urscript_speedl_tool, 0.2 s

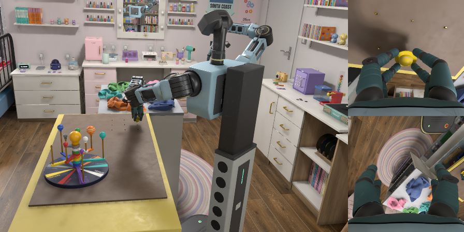R 289 394 2040, 0 100 0, -67 0 -74, 112, tips 19 -66 131, 19 66 131, -19 66 131, -19 -66 131. L -184 708 1797, 0 100 0, -32 0 95, 26, tips 19 20 131, 19 -22 131, -19 -20 132, -19 19 132. Base. Camera 766, 2 36 93, 100 -5 0

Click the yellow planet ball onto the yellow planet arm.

speedl(in_tool([0.000, 0.000, 0.000, 0.00, 0.00, 0.00]), a=5) # right
rq_move(0) # right
set_thumb([0.000, 0.000, 0.000]) # right
set_index([0.000, 0.000, 0.000]) # right
set_middle([0.000, 0.000, 0.000]) # right
set_ring([0.000, 0.000, 0.000]) # right
speedl(in_tool([0.123, -0.073, -0.153, -0.01, 0.00, -0.08]), a=5) # left
rq_move(230) # left
set_thumb([0.000, 0.005, 0.000]) # left
set_index([0.000, -0.005, 0.000]) # left
set_middle([0.000, -0.010, 0.005]) # left
set_ring([0.000, 0.005, 0.000]) # left
set_base([0.000, 0.000, 0.00])
